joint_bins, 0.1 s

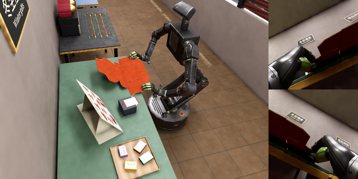R joints 7 52 -63 92 -112 -73 153, 434 -239 30, 96 23 -16, 16 2 99, 0, tips 16 38 124, 21 52 126, 4 52 125, -13 50 121, -27 49 109. L joints 26 52 -91 92 -101 -84 150, 434 217 25, 95 -27 -17, -18 0 -98, 0, tips 16 -41 124, 22 -56 126, 4 -56 124, -13 -55 122, -28 -54 109. Torso joints 379. Base. Camera 867 1430 1198, -20 -70 -68, -97 25 3

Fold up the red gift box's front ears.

130 120 127 112 121 117 134 5 128 126 128 128 130 128 128 131 128 128 130 128 128 130 128 126 120 129 112 123 119 133 7 128 130 128 128 126 128 128 126 128 128 126 128 128 127 128 128 128 128 128
